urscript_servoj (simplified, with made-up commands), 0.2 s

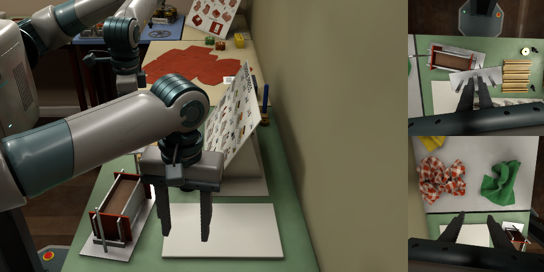R joints 110 54 -100 91 -78 95 -46, 626 -398 246, 0 0 -100, -99 13 0, 60. L joints 114 13 -98 115 110 -79 -69, 448 -29 230, -1 1 -100, -23 97 1, 11. Torso joints 724. Base. Camera 694 -874 758, -6 84 -54, 100 6 -1
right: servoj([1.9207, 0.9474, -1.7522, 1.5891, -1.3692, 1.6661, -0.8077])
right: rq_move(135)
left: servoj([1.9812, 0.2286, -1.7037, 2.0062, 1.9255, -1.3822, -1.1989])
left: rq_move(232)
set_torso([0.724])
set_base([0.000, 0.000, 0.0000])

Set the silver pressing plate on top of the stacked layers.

left: servoj([1.9511, 0.0927, -1.6827, 1.9357, 1.9056, -1.3711, -1.2696])
left: rq_move(240)
